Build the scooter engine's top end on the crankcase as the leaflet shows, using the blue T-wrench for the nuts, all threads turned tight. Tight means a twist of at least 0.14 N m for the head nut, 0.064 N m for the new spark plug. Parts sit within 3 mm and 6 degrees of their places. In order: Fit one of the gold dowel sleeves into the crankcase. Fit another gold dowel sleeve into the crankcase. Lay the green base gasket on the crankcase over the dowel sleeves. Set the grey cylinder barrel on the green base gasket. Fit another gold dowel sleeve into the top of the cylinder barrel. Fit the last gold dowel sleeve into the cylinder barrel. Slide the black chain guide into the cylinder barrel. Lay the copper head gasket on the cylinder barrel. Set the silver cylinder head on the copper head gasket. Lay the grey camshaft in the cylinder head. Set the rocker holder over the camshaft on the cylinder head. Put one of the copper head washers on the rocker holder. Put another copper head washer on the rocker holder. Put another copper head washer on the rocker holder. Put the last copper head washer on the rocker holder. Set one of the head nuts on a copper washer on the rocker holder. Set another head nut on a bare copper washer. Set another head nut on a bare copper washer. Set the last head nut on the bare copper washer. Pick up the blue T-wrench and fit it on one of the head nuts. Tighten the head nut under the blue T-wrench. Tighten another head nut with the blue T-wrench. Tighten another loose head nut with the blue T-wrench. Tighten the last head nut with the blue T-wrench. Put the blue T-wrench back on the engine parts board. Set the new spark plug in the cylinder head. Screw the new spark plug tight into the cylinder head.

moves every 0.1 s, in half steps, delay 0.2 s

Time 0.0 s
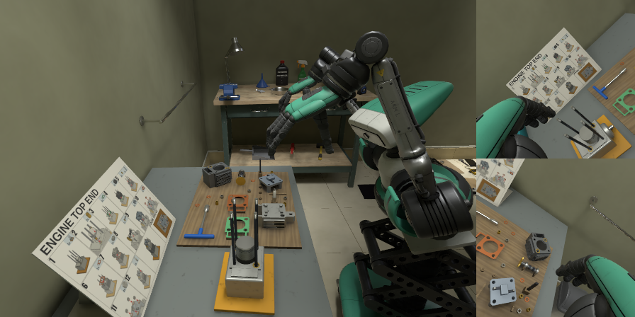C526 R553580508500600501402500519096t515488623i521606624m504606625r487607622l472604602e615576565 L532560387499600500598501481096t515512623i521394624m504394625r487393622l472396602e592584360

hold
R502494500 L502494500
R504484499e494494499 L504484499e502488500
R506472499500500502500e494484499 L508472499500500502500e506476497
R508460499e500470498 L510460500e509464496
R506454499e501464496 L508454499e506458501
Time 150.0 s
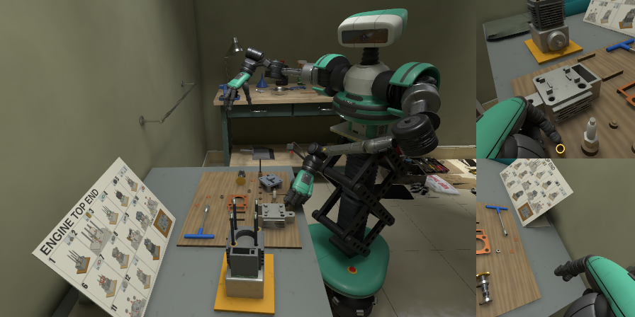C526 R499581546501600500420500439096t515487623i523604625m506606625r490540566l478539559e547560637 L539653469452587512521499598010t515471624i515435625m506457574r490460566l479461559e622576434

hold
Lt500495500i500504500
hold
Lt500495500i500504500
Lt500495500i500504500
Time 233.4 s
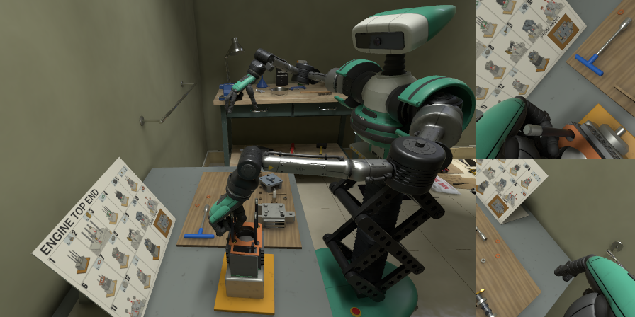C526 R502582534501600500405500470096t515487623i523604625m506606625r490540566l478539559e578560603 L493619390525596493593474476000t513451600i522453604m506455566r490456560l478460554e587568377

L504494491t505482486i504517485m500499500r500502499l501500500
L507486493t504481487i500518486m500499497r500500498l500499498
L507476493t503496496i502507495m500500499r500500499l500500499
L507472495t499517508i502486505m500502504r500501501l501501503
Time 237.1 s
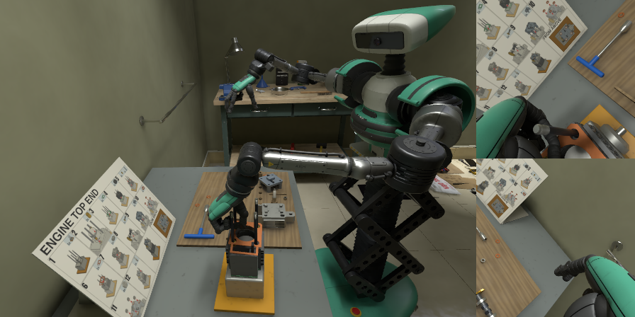C526 R502582534501600499405500470096t515487623i523604625m506606625r490540566l478539559e578560603 L493617389526596493593473476000t515455602i520454605m507456572r490457562l479461557e587568377

L509508494500496502500t503508506i499489507m500500497r500499498l500500498
L507508495t503511508i498484510r500502500l500499498
L505506495t502510506i499486507m499500503r500504502l501500501
L505504493t505498498i502499499m499500504r500504504l501500503
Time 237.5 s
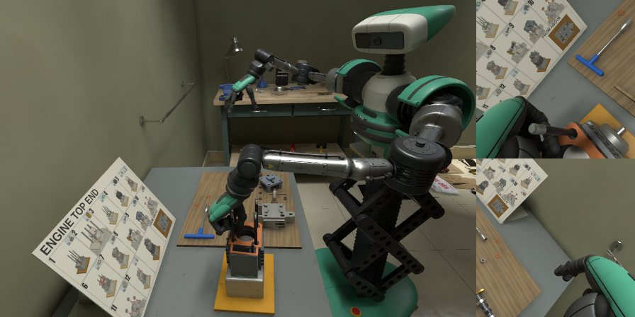C526 R502582534501600499405500470096t515487623i523604625m506606625r490540566l478539559e578560603 L493618389526596493593473476000t512456604i520453605m507456567r490455559l478460554e587568377

L506504489t506479483i506518484m500500499r500502499l501499499
Lt504480484i504518485r500500498l501499498
L508506488t504486490i504512490
L510504488t501513508i500486510m500500497r500500498l500499498
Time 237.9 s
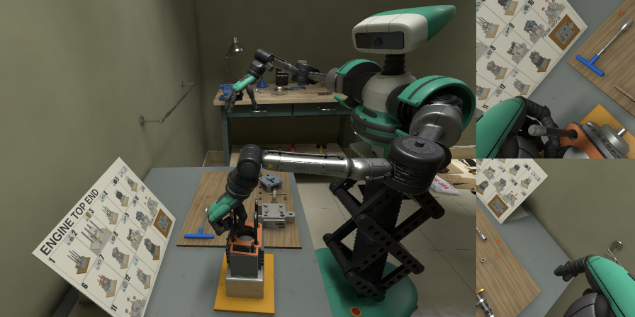C526 R502582534501600499405500470096t515487623i523604625m506606625r490540566l478539559e578560603 L493619389526596493593473476000t514449598i522458599m507456567r490457560l478460554e587568378

L512504490m499500503r500502500l500500501
Lt502515509i500482511m499501506r500504503l501501503
L511504494t507485487i506511487r500504503
Lt505479484i505519483m500500499r500502500l501500499
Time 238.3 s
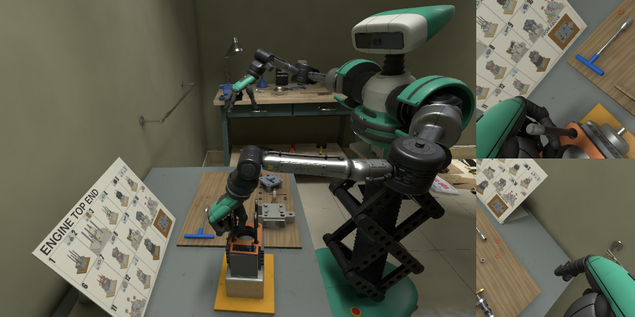C526 R502582534501600499405500470096t515487623i523604625m506606625r490540566l478539559e578560603 L493619389526596493593473476000t514461605i521446608m506456568r490456560l478460555e587568377

L509508494t504483487i506515488r500500498
Lt502502503i502496505m500500497r500499498
L507506493t501515509i500482513m499499500r500502499
L504504491t501516509i501481512m499501504r500504502l501500502
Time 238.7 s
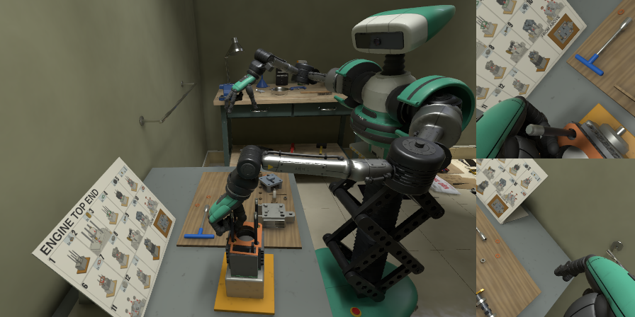C526 R502582534501600499405500470096t515487623i523604625m506606625r490540566l478539559e578560603 L493619389526596493593473476000t513448596i521461596m507456565r490455559l478460554e587568377

L506504489t503504501i503497500m500501505r500504504l501500503
L508500488t505482486i504517485m500500499r500502499l500499499
L508492488t505480486i502518486m500500497r500500498
L508484490t504489492i503511492m500500498r500500499l501500498
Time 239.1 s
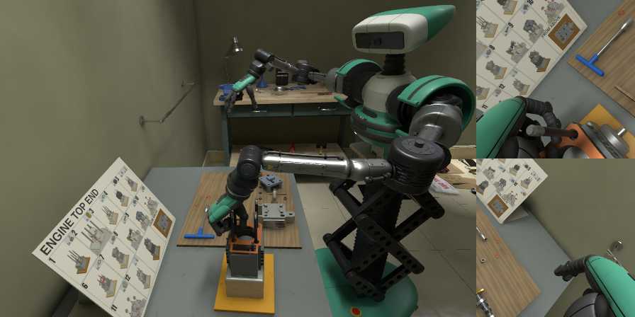C526 R502582534501600499405500470096t515487623i523604625m506606625r490540566l478539559e578560603 L493619390526596493593473476000t515458603i524448605m506456569r490457561l478460556e587568378

L509472492t502507503i502490505m500501504r500501500l501501502e510484490
L511474492t498523508i499471512m499499507r500503504l501502505
Lt499529510i500470512m499500507r500502503l501501505
Lt501523506i500477506m500501505r500502501
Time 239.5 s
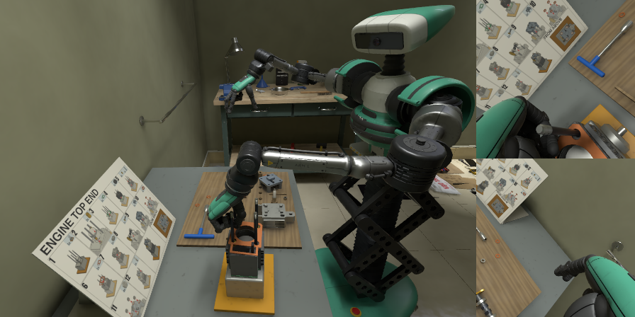C526 R502582534501600500405501470096t515487623i523604625m506606625r490540566l478539559e578560603 L493615389526596493593473476000t511455600i522450602m506455568r490456563l478461556e587566377

Lt503511502i498491502m500501503r500503500
Lt503502501i498498501r500503500
L507500495t503499500i498502500m500500501r500503501
Lt502498500r500504500
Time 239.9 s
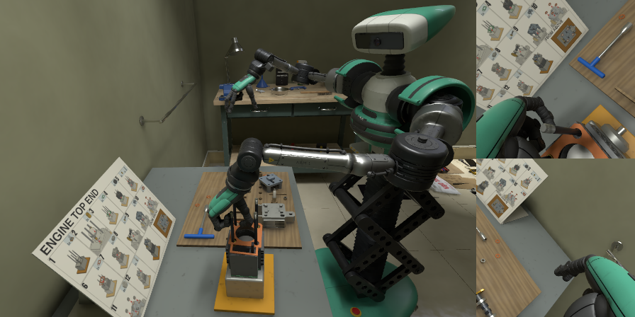C526 R502582534501600499405500470096t515487623i523604625m506606625r490540566l478539559e578560603 L493614389526596493593473476020t514477606i521429608m506457574r490457566l478461559e587566377

Lt501498500i499502500r500504500
Lt501498500i499502500r501505500
hold
Lt501499500i499501500
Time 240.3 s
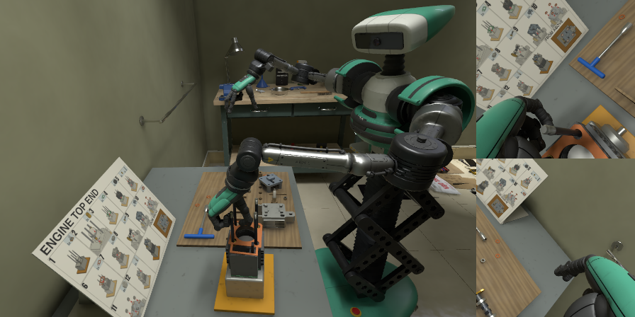C526 R502582534501600499405500470096t515487623i523604625m506606625r490540566l478539559e578560603 L493614389526596493593473476016t516475606i519431608m506456574r490459566l478461559e587566377

Li499501500r500504500
L511496494t500499500
Lt500499500
L511506492503496504500i500501500
L511514492t501497500i500504500r501502499
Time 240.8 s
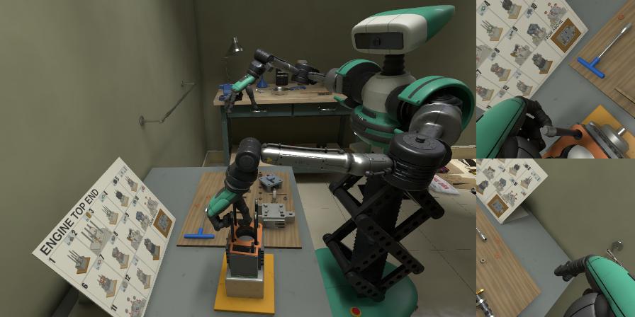C526 R502582534501600500405501470096t515487623i523604625m506606625r490540566l478539559e578560603 L493614389527596493593472476014t517473606i518433608m506456574r490459567l478461559e587566377

L513514491t501496500i500506500r500501500
L513510491501496504500i500506500r500500501
Lt500497500i500506499
Li501506499
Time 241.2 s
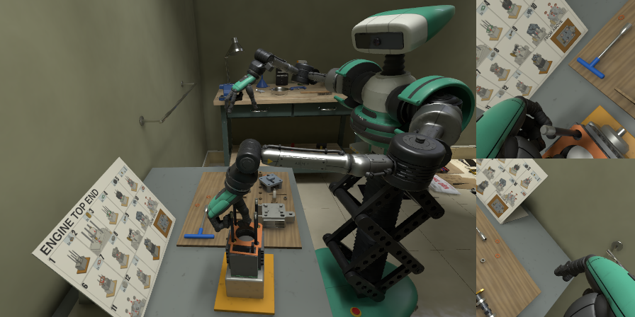C526 R502582534501600499405500470096t515487623i523604625m506606625r490540566l478539559e578560603 L493615389526596494593473476008t518470606i518437609m506457574r490459565l478461559e587566377

L511508492t500498500i501506499
Lt500497500i501505500
Lt500497500i500505500
Lt500496500i500504500
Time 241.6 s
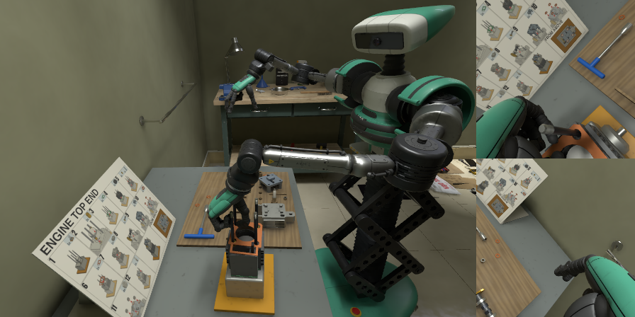C526 R502582534501600499405500470096t515487623i523604625m506606625r490540566l478539559e578560603 L493615389525596494593474476003t517467606i519443608m506456574r490458565l478461559e587566377

hold
L511510492t500496500
L511512492t500496500
L511516492t500496500
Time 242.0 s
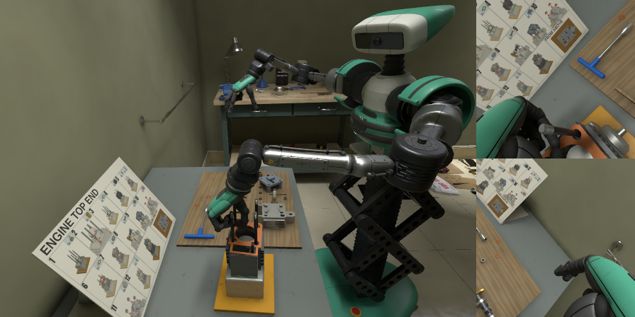C526 R502582534501600499405500470096t515487623i523604625m506606625r490540566l478539559e578560603 L493615389525597494594474476000t518463607i519449608m506456574r490458565l478461559e587566377

L511516492t500497499
L509516492t501493496i501507496m500500499r500502500l500500499
L509516492t502486490i503514490m500500497r500501499l501500497
L511514492t504481486i505519485r500500498
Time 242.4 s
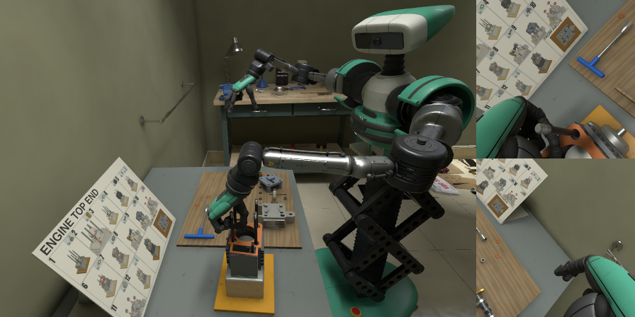C526 R502582534501600499405500470096t515487623i523604625m506606625r490540566l478539559e578560603 L493617389525596494593474476000t517460607i519448608m506456574r490458565l478461559e587567377

L511512494t504481487i504516487m500500497r500499498l501499497
Lt504491496i502507494m500500497r500499498l501499498
L507508495t503507505i499491505m499500497r500499498l501499498
Lt503511507i498485509r500502500l500499499
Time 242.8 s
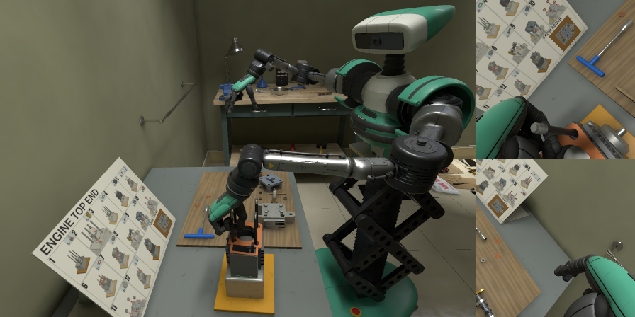C526 R502582534501600499405500470096t515487623i523604625m506606625r490540566l478539559e578560603 L493618389525597494594474476000t514449599i522461599m507456569r490456562l478460556e587567377

L506506491t502510506m499500502r500505502l500500501
Lt505500500i502497501m500500503l501501502
L508506488t506479484i505517485m500500498r500502499l501500499
L512508488r500500498
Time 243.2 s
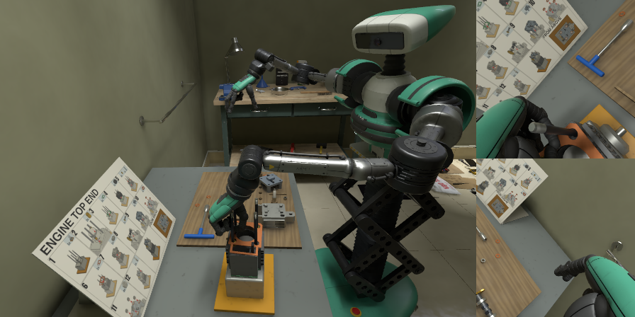C526 R502582534501600499405500470096t515487623i523604625m506606625r490540566l478539559e578560603 L493618389525597494594474476000t514460605i520449607m506456568r490456561l478460555e587568377

L514508489t504486489i504512490r500499498
Lt502513507i500487509m500500498r500501499l500499498
L513504493i499482512m499500504r500504501l501500501
L511504496t502515509i500482511m500501507r500505503l501501503
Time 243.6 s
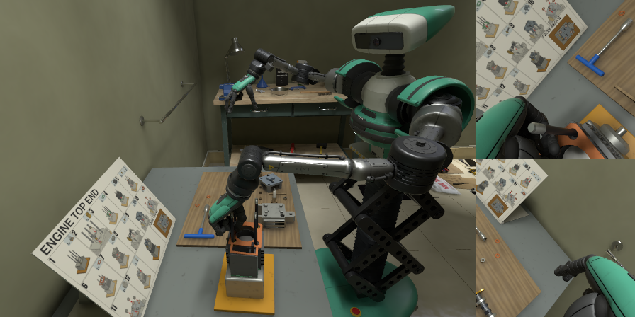C526 R502582534501600499405500470096t515487623i523604625m506606625r490540566l478539559e578560603 L493619389525596493593474476000t513447596i523462596m507456564r490454560l478460554e588568377

L511506496t507486488i506510488m500500505
L509508494t505480485i505518484m500499498r500501500l500499499
Lt504484488i506514488m500500497r500500498l501499498
L506508491t504494497i504503499m499500497r500499498l501499498
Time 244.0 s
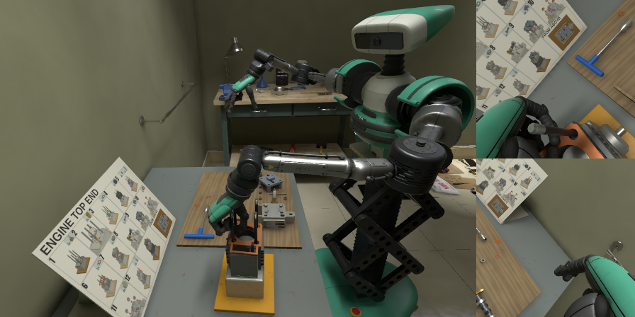C526 R502582534501600499405500470096t515487623i523604625m506606625r490540566l478539559e578560603 L493619390526596494593474476000t515454600i520452602m507456570r490457561l478461556e587568377

Lt500514508i500483513m499499498r500501499l501499498
L506502489t500513509i500483513m499500502r500503501l501500500
L508494488t502511506i502485509m499500505r500505502l501501502
L510484490t503498498i503500499m500501503r500502500l501501502
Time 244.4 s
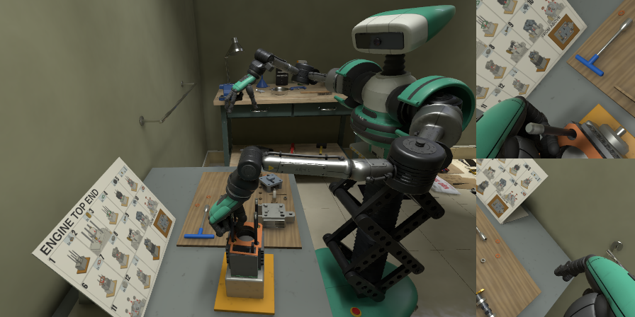C526 R502582534501600499405500470096t515487623i523604625m506606625r490540566l478539559e578560603 L493619389526596494594474476000t511456601i521454603m507456564r490455559l478459553e587568377

L510476490t502500499i501500499m500500503r500502500l501500502
L510474490t501509502i497491501m500500505r500501500l501501503
L511482492t501516504i496484502m500500506r500504504l501501504
Lt501513503i496488501
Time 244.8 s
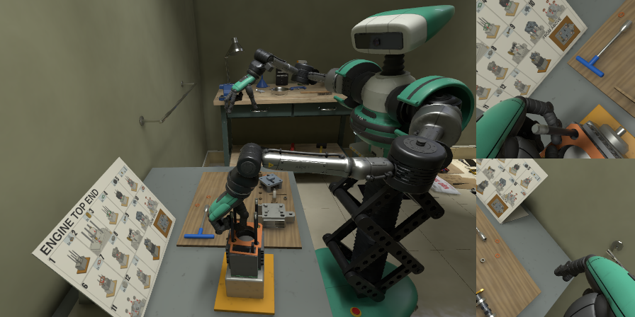C526 R502582534501600499405501470096t515487623i523604625m506606625r490540566l478539559e578560603 L493616389526596494593473476000t515460603i524446606m506456569r490456563l478460556e587567377

Lt501506500
Lt501501499i498499500
Lt501499500i499501500r501503500
Lt501499500i499501500r501504500e507514495
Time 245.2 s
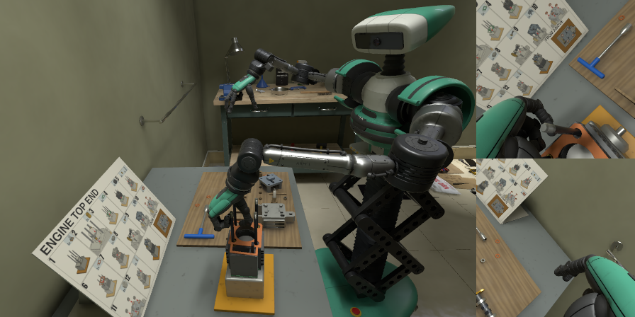C526 R502582534501600499405500470096t515487623i523604625m506606625r490540566l478539559e578560603 L494614389526596494593473476016t516475606i519432608m506456574r489457567l478461559e587566377

L507500495e506530499
Lt500499500e506536501
Lt500499500r500505500e507538503
Li499501500r500505499e505540505
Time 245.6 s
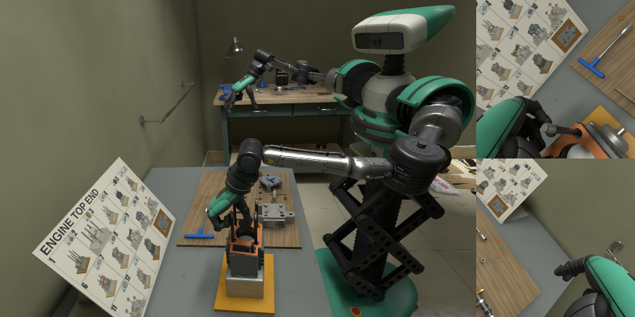C526 R502582534501600500405501470096t515487623i523604625m506606625r490540566l478539559e578560603 L493614389526596494593473476014t517474606i518433608m506456574r490458567l479461559e587569378

Le505538505
L509498494t501499500r501505498e505536507
Le504536509
Le505530507
